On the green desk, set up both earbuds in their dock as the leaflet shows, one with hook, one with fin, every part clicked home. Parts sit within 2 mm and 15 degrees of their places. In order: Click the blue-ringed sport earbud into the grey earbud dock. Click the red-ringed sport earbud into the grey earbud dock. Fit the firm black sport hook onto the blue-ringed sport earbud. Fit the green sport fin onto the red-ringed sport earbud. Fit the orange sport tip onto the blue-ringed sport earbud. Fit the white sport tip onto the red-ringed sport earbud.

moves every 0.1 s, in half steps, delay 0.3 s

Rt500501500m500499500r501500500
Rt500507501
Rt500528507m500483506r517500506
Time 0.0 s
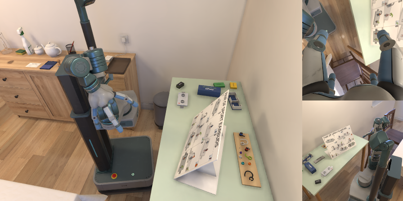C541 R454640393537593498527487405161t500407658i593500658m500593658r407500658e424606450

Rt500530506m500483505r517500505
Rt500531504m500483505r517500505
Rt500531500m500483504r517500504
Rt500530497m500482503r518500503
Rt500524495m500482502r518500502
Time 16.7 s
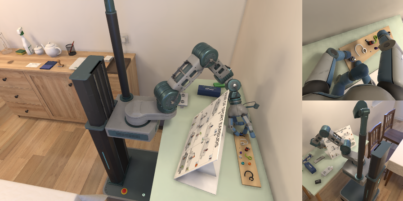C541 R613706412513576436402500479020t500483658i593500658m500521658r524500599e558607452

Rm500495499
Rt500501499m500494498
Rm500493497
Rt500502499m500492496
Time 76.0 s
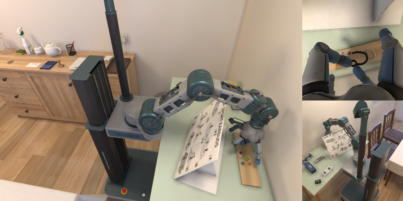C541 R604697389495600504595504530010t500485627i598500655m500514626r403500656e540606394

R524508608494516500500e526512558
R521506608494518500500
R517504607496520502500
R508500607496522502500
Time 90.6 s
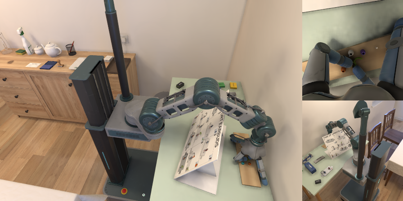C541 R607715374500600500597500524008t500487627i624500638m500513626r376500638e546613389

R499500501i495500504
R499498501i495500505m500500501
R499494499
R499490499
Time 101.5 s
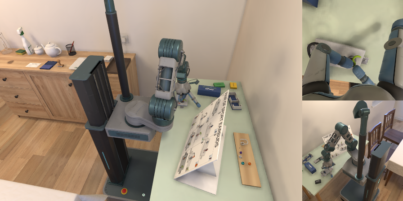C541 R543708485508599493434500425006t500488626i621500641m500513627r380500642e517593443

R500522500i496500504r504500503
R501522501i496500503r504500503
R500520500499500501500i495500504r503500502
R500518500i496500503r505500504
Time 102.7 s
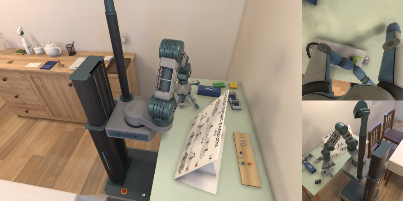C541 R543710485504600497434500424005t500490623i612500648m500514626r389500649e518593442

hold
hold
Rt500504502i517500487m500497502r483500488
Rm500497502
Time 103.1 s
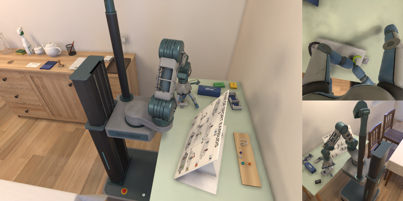C541 R543708485504600497435500424003t500489626i608500650m500511626r392500650e518593441

Rt500489502i514500489m500510502r487500490
Rt500485501i506500495m500513500r494500495
Rt500486500m500513500
R500500500t500496499m500506500
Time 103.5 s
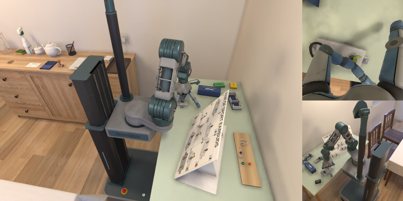C541 R543708485504600497434500424000t500492628i620500641m500509627r379500641e518593441

Rm500501500
hold
Rt500501500
hold
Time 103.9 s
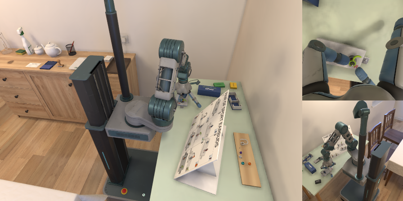C541 R543708485504600497434500424024t500478627i624500638m500522627r376500638e518593441

hold
R500482500
R500464500500502500500t500503498i499500501m500496497r502500502
R504462498500508500500t500503500i500500499m500497500r501500500
R510472498500516500500t500503498i499500501m500495497r502500502
R514478499500526500500t500499501i501500499m500501501r499500499
R518482498500534500500t500503498i497500503m500496497r502500502
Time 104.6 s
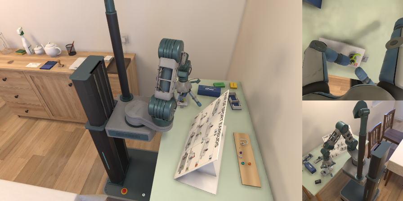C541 R543704485504600497434500425022t500480627i624500638m500520627r376500638e516591439

R520486496500536500500t500499501i500500499m500501501r499500499
R521488495499538501500t500502499i498500502m500497499r502500501
R521490495500538500500t500499502i502500498m500502503r498500499
R522492496500538500500
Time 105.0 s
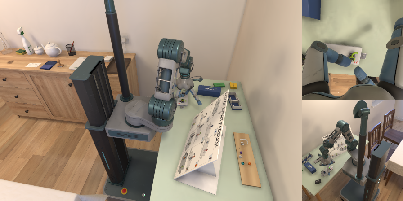C541 R546699485504600497422501437017t500482626i624500639m500518626r377500639e516590436

R522494493500538500500m500502502
R522496493501538501500
R524494492501538501500
R524494492500538500500
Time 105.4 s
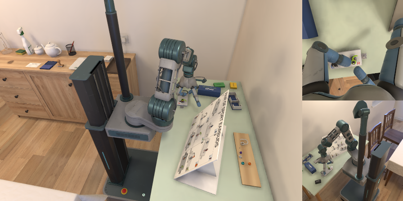C541 R550697484502600496408500461016t500482627i624500638m500517627r376500638e518591436

R524496492501538499500
R524496492501538499500
R524496489501538501500
R525498490501538501500
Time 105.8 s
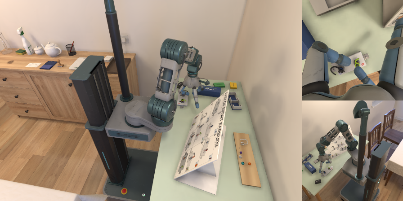C541 R555696482500600496401500489017t500482628i624500638m500518627r376500638e520591436

R525498490501538499500
R524498489501538499500
R525498487501538499500
R528500487501538499500
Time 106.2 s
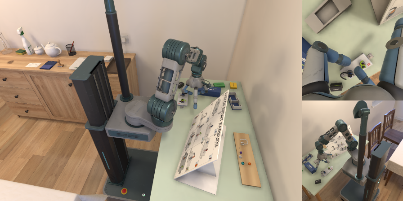C541 R560695480499600497401500517017t500482628i624500638m500518627r376500638e522592435

R526500489501538499500
R525500487503538500500
R525500487501538501500
R526500486500538500500
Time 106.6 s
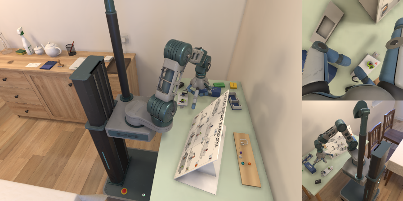C541 R566695478499600498410500544017t500482628i624500638m500518627r376500638e524592434

R528502487501538499500
R528502487501538499500
R528502484501538499500e511510494
R526502486500538497500e508512494
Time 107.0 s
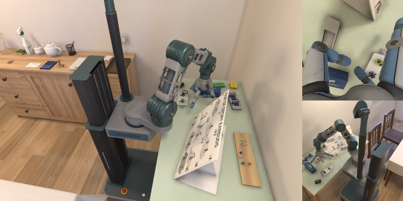C541 R571695475499600499426500567017t500482628i624500638m500518627r376500638e526593434

R525502485500538497500e508506497
R526502486501538499500e513504498
R529504486501538499500
R529504483501538499500
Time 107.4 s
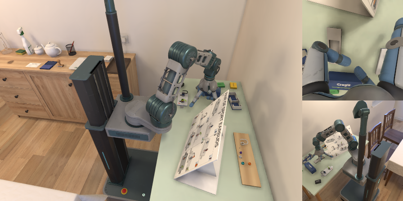C541 R577695472500600500448500585017t500482628i624500638m500518627r376500638e529594432

R529504483500538500500
R529506486500536500500
R529506483500538497500
R529506480500538497500
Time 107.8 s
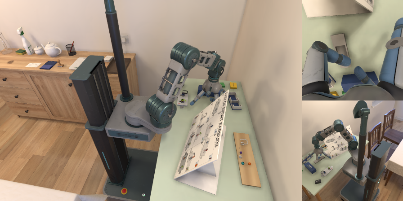C541 R583696469501600501474500596017t500482628i624500638m500518627r376500638e531595432

R530506481500538500500
R532508483500538500500
R530508481499538499500
R529508480499538499500
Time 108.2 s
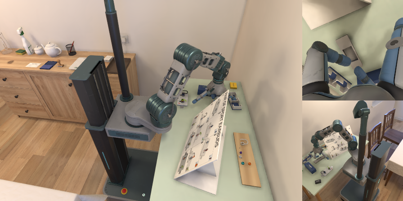C541 R589697466502600500501500600017t500482628i624500638m500518627r376500638e535597432

R530508479501538499500
R530508476501538499500
R531508474500538500500
R531510474500538500500
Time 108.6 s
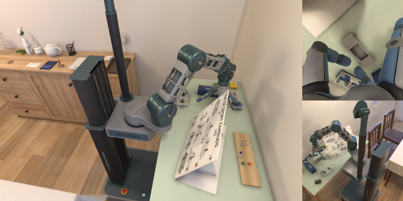C541 R595699462502600499529500596017t500482628i624500638m500518627r376500638e539599432

R530510473500538500500
R528510469500538500500
R529510465500538500500
R529510462501538501500
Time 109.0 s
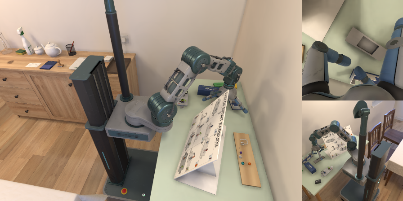C541 R602701457501600499555500584017t500482628i624500638m500518627r376500638e543601431

R527508455503538500500
R526506448503536500500
R522504434504536501500
R516502420506534503500
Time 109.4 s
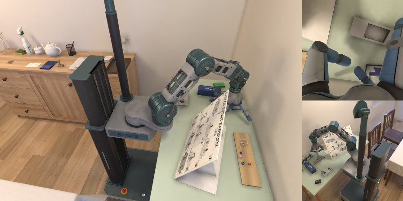C541 R608703450500600499576500565017t500482628i624500638m500518627r376500638e548603429

R504494404506528503500e494506438
R492488393506520503500
R482484389507512504500
R478482391506504503500
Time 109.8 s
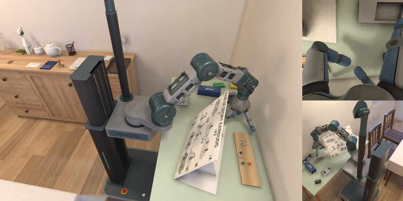C541 R613704436499600502590500543017t500482628i624500638m500518627r376500638e551605422

R476484392504500501500
R475486391504498501500
R477490391501496501500
R479494392
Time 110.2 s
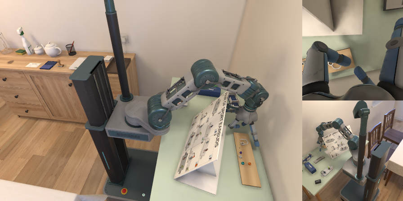C541 R610701414498600507594500534017t500482628i624500638m500518627r376500638e547604408

R486502393496500499500
R492512396491502498500
R500520408490504496500
R502526426490504496500
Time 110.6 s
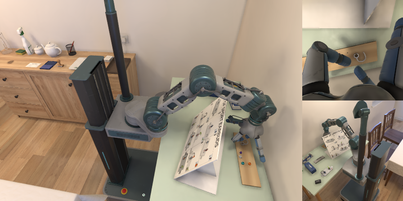C541 R605699391497600508593500536017t500482628i624500638m500518627r376500638e542604396

R503530452491504498500
R503528476
R502516491
hold
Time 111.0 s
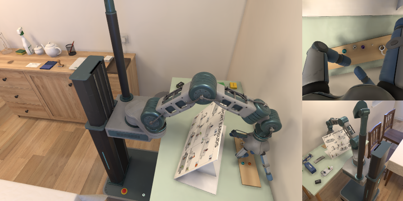C541 R604702371499600503594500534017t500482628i624500638m500518627r376500638e542607389

R500500500499500499500
hold
hold
R506512500
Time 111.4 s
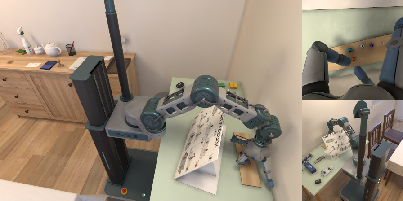C541 R605706368500600501594500533017t500482628i624500638m500518627r376500638e543609388

R510522498
R510528498
R506526500
R501524501
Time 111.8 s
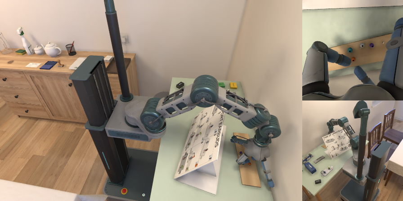C541 R605707368500600500594500533017t500482628i624500638m500518627r376500638e544610388

R500520500
R500512500
hold
hold
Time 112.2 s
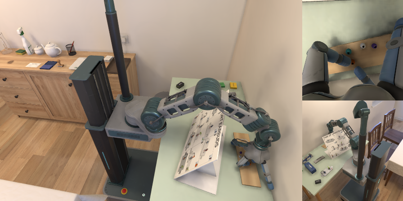C541 R607713368500600500594500533017t500482628i624500638m500518627r376500638e547613387

R500500500t500505500m500495500
hold
R499500499500502500500t500505500m500495500
Rt500505500m500495500
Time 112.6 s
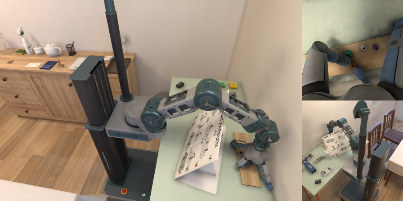C541 R607714368500600500594500533017t500482628i624500638m500518627r376500638e547613387

R500500500t500505500m500495500
Rt500500499m500500499
Rt500500498i498500501m500498497r501500501
Rt500501497i495500504m500497496r505500504
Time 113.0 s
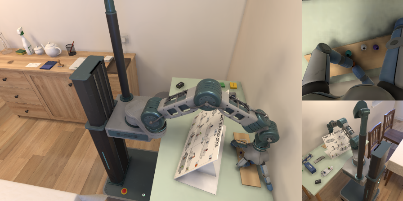C541 R607714367500600500595500532005t500489628i624500638m500512628r376500638e547613387

Ri493500506r507500506
Rt500502499i493500505m500498499
Ri493500505r507500505
Ri493500505m500498499r507500505
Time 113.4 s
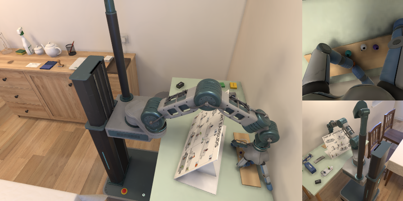C541 R607714367500600500595500532004t500489627i622500640m500511626r378500640e547613387

Ri493500505m500497498r507500505
Rt500502499i493500505r507500505
R500500500r507500505
R500494500i493500505
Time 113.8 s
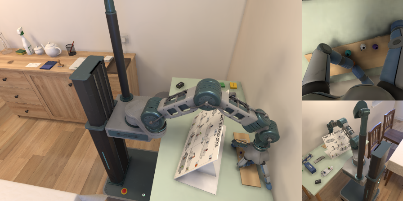C541 R607714368500600500595500532003t500489627i618500642m500511627r381500642e547613387

R500488500i493500505r507500505
R499482501i493500504r507500505
R500480500i494500504r507500505
R500480500i495500503r507500504e491498498
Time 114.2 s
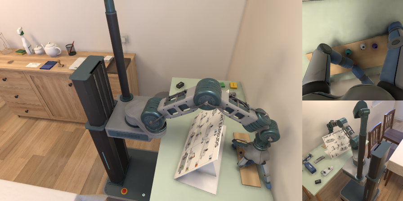C541 R607713368500600500595500532002t500490627i614500645m500511627r385500645e547613387

R500486500r507500504
R499492499i496500503r508500504
hold
Ri496500503r505500503
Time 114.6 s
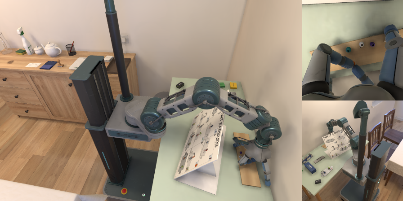C541 R607709368500600500595500532002t500490627i607500650m500511627r394500651e545612388

Ri494500503r504500502
R499498501i494500503
R494488513
R490476529501498501500
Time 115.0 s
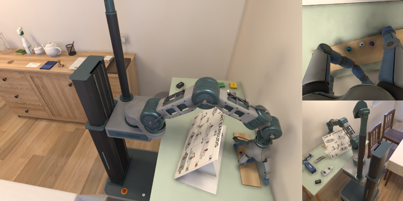C541 R607708367500600500595500532002t500490627i603500653m500511627r401500655e545611387

R490468556504498501500
R494468581507496504500
R499474596507496504500
R507480603506498503500
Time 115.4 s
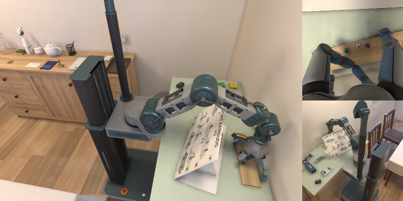C541 R605705372500600501595500533002t500490627i599500655m500511627r403500655e543609389

R514488607
R521492608
R525498606499500499500
R527502605496500499500
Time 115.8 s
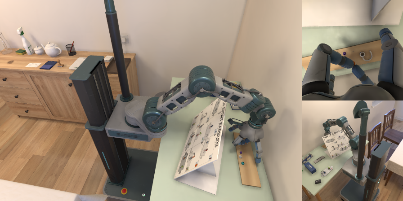C541 R605700392498600505594500534002t500490627i598500655m500511627r403500655e542604397

R527504605494500497500
R527504605494500497500
R520502607494498497500e517508561
R511498607494498497500e512506562
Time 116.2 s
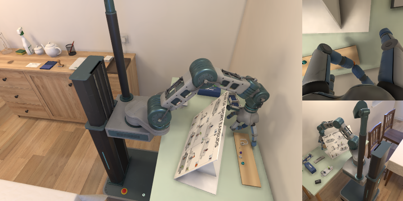C541 R610699414499600503594500534002t500490627i598500655m500511627r403500655e545603408

R497492605494496497500e502502558
R481488604499494499500e491492551
R462484598500494500500
R451482593501492501500
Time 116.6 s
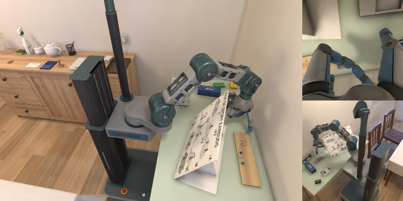C541 R614699436500600499594500535002t500490627i598500655m500511627r403500655e549604422

R439482585501488501500
R430486577503488500500
R423488573503486500500
R417492571501486501500
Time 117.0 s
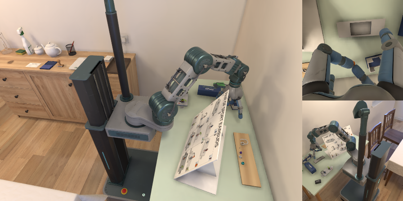C541 R606696457501600498592500539002t500490627i598500655m500511627r403500655e546601432

R416496567500486503500
R415500564500486503500
R414504562501484501500
R411506563501484501500
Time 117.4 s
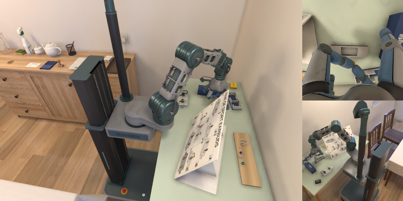C541 R589694472501600499588499548002t500490627i598500655m500511627r403500655e536596436

R411506563501484501500
R412510561500486503500
R414514560500486503500
R416516557501486501500
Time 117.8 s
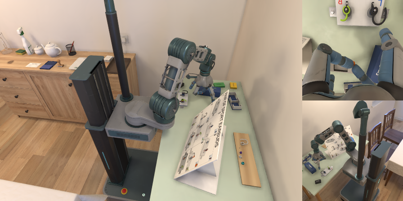C541 R571695485501600500582499558002t500490627i598500655m500511627r403500655e529593440

R427518550500488500500
R444524538500492500500e490510526
R467530524
R483528509501498501500
